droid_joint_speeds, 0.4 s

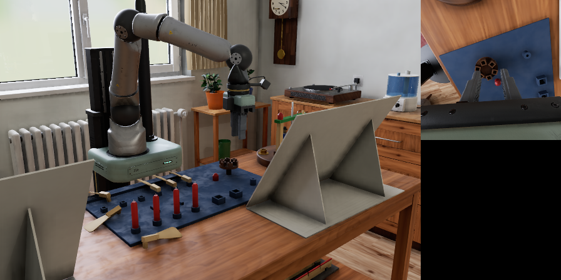R joints 27 32 54 93 -28 69 -43, 553 108 138, 0 0 -100, 97 -23 0, 32. Torso joints 435. Base. Camera 1387 -678 431, -75 61 -26, 63 77 -1

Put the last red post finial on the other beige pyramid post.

[0.35, 0.07, -0.08, 0.32, -0.12, -0.36, -0.17, 0.71, 0.001, 0.000, 0.000, 0.000]
